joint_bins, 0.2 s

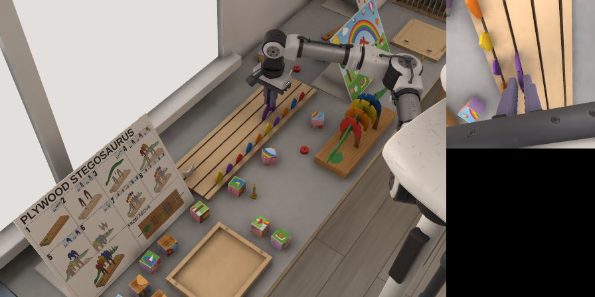R joints 49 93 -85 93 93 -95 -61, 785 -22 78, 0 0 -100, 96 27 0, 11. Torso joints 529. Base. Camera -103 800 1232, 53 -38 -75, -59 -81 -1

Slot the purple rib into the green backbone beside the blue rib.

128 128 128 128 128 128 128 0 128 128 128 128
